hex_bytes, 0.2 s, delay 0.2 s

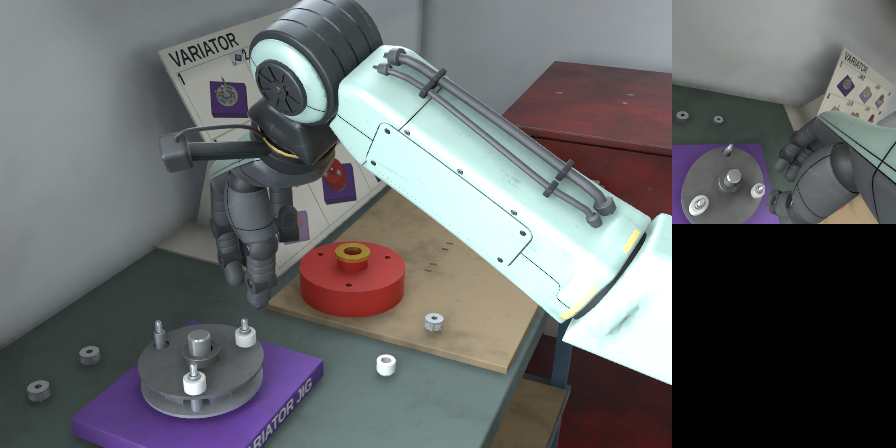R -77 355 624, 0 100 0, -37 0 93, 22, tips 20 38 148, 30 80 150, 8 78 149, -13 49 78. Camera 1278, 0 43 90, 100 0 0

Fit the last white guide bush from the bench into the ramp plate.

5E27AC8288107F583CC4C800800800800800800800800800800800800
